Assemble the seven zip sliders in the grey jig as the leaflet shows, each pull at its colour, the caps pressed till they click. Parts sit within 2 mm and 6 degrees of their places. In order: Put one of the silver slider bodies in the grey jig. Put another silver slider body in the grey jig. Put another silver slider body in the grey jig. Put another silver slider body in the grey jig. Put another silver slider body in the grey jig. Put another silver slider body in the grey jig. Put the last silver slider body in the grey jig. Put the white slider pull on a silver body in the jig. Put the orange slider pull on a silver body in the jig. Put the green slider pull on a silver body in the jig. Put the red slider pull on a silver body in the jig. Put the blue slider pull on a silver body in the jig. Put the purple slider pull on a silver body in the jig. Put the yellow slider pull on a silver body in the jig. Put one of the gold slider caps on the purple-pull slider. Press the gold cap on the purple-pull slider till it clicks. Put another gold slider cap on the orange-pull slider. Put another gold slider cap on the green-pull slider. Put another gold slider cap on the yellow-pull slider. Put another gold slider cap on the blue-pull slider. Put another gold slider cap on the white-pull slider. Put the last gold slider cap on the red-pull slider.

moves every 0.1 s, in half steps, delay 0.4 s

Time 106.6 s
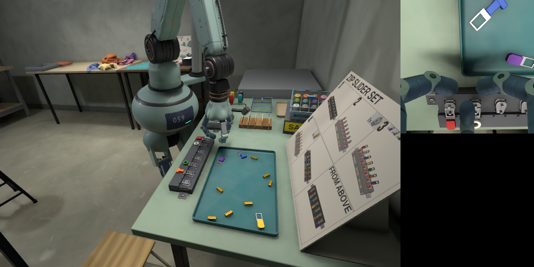C529 R509596411498600500427498432023t500480632i517510633m483510633e491453440

R529528479
R515524490
R506514497
hold
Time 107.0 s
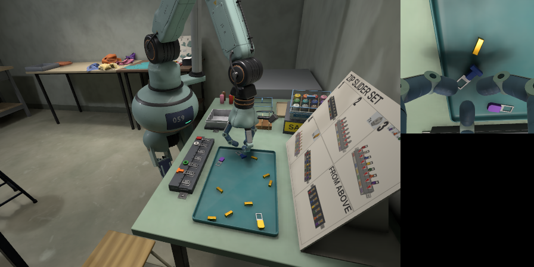C529 R528599398498600500424498435023t500480632i517510633m483510633e499462435

R500500500
R500500500500502500500
hold
hold
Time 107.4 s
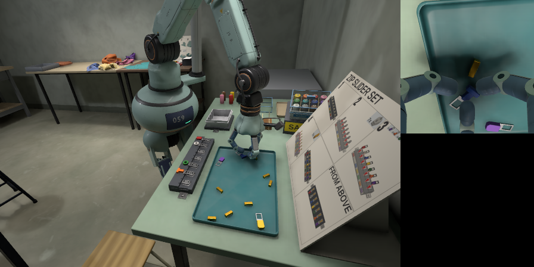C529 R532603396498600500424499435023t500480632i517510633m483510633e503467432

R498506499
R498512499
R500514500
R500510500
R500506500
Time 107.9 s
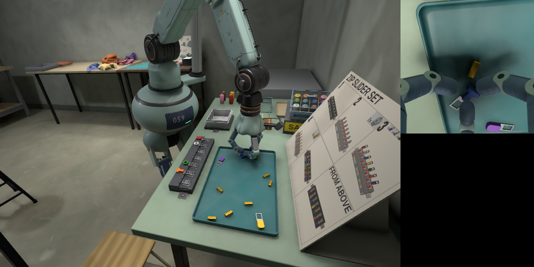C529 R532603396499600500423499436023t500480632i517510633m483510633e503467432

hold
Rm499501501
R500502500
Rm498501501
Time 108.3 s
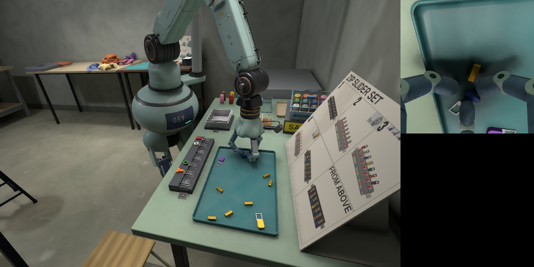C529 R531606396498600500423499436023t500480632i517510633m483509632e503469431

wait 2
Rm498502502
R498500499
R495500493
R492502489m498502502
R491502486
R491502486m498502502
R493500492
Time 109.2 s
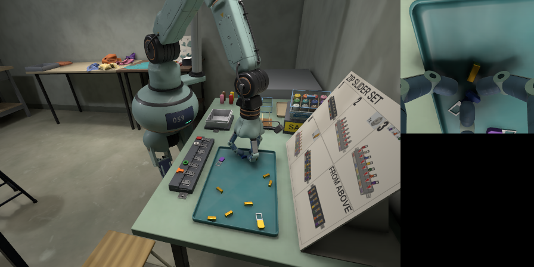C529 R531606396498600500423499436024t500480632i517510633m483510632e503469431

R497496496501498498500
R500490500501494498500
R500484500500486500500m499500501
R499484502500468500500m501499499
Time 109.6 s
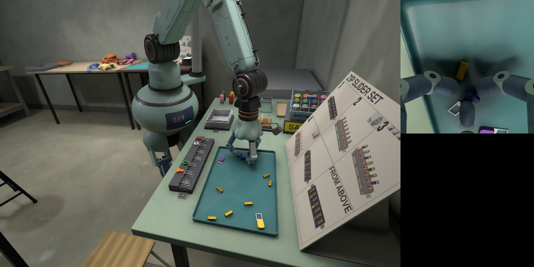C529 R530606393499600500423499436024t500480632i517510633m483510632e502469430

R497490501500450500500
R496494500500432500500
R496494500502416501500
R496496500502402501500
